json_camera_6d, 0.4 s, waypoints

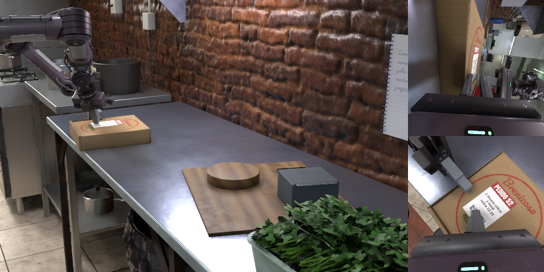R -405 -61 1878, 10 72 68, 98 5 -20, 0. L -408 -81 1947, 42 43 -80, 8 -89 -44, 15. Base. Camera 519, -1 -96 -27
{"right": {"position": [-0.405, -0.061, 1.878], "rotation": [0.174, -0.688, 0.705, 0.979, 0.045, -0.198], "gripper": 0.000}, "left": {"position": [-0.408, -0.081, 1.947], "rotation": [0.903, -0.125, 0.411, 0.078, -0.893, -0.443], "gripper": 0.015}, "base": [0.000, 0.000, 0.000]}

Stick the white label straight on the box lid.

{"right": {"position": [-0.411, -0.053, 1.879], "rotation": [0.174, -0.687, 0.706, 0.979, 0.047, -0.197], "gripper": 0.000}, "left": {"position": [-0.407, -0.078, 1.949], "rotation": [0.901, -0.124, 0.415, 0.082, -0.892, -0.445], "gripper": 0.016}, "base": [0.000, 0.000, 0.000]}
